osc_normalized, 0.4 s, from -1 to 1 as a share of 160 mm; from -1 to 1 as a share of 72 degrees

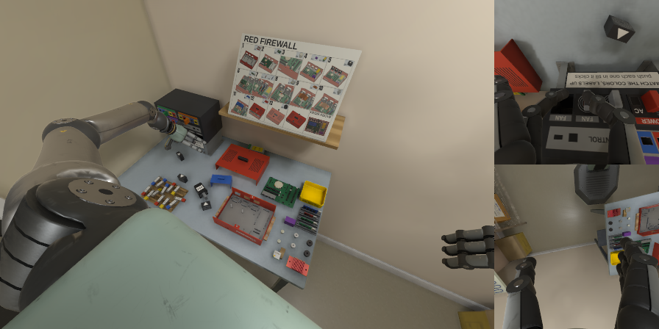R 381 -271 1330, 0 0 -100, 0 100 0, 126, tips 0 -75 145, 23 74 147, 0 74 147, -23 74 147. L 542 700 1001, 51 0 -86, -1 100 0, 20, tips 0 18 143, 23 -101 131, 0 -20 147, -23 -102 129. Base. Camera 114 44 1655, 54 36 -76, 56 -83 0

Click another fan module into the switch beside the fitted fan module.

[-0.004, 0.000, 0.001, 0.000, 0.000, 0.000, -1.00, 0.000, 0.000, 0.000, 0.000, 0.000, 0.000, 0.000, 0.000, 0.000, 0.000, 0.000, 0.000, 0.030, -0.003, -0.001, 0.000, 0.000, 0.000, 0.57, 0.000, 0.022, 0.011, 0.000, 0.000, 0.000, 0.000, 0.000, 0.000, 0.000, 0.000, 0.000, -0.002, -0.001, 0.001]
